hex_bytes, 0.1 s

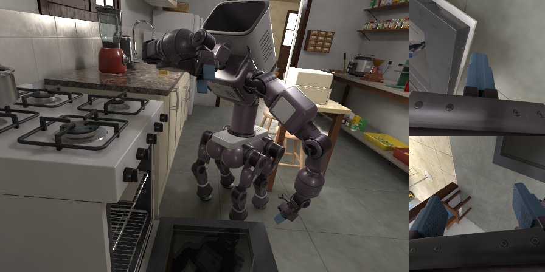R 18 150 853, 11 79 -61, -18 62 77, 93. L 478 879 1016, -59 81 -5, 80 59 9, 0. Camera 1168, 3 38 92, 100 -9 0

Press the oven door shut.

80080080080080080003E80481C834800800800FFF
